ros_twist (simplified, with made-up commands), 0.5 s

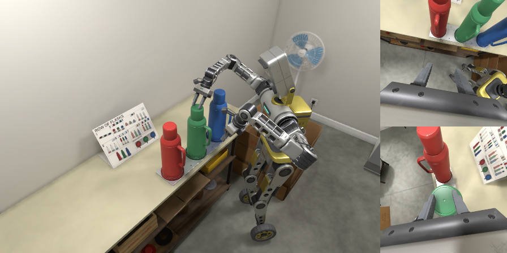R 503 -132 1205, 44 36 -82, 64 -77 0, 40. L 405 244 1279, 26 -32 -91, -77 -64 1, 55. Base. Camera 689 1135 2106, -9 -76 -64, -99 11 0

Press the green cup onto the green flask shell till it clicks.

right_twist: {linear: {x: 0.000, y: 0.000, z: 0.033}, angular: {x: 0.01, y: 0.00, z: 0.01}}
right_gripper: {position: 0.094}
left_twist: {linear: {x: 0.000, y: 0.000, z: 0.000}, angular: {x: 0.00, y: 0.00, z: 0.00}}
left_gripper: {position: 0.055}
cmd_vel: {linear: {x: 0.000, y: 0.000}, angular: {z: 0.000}}
